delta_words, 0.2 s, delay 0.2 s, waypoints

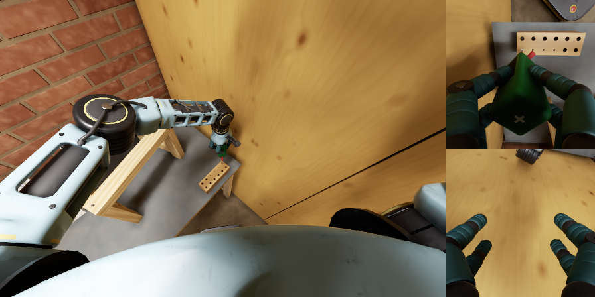R 9 39 328, 23 90 38, -85 -1 53, 78, tips 19 -47 131, 19 47 131, -19 47 131, -19 -47 131. L -6 594 364, 0 100 3, -68 2 -74, 16, tips 21 15 128, 19 -17 129, -19 -16 129, -19 17 129. Base. Camera 1596, 0 86 51, 100 0 0

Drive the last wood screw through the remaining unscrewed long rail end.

R right 0 tipaway 0 close 1t500500500i500500500m500500500r500500500 L up 32 tipaway 0 close 14t498465476i500549453m500549453r500450453 B500500500
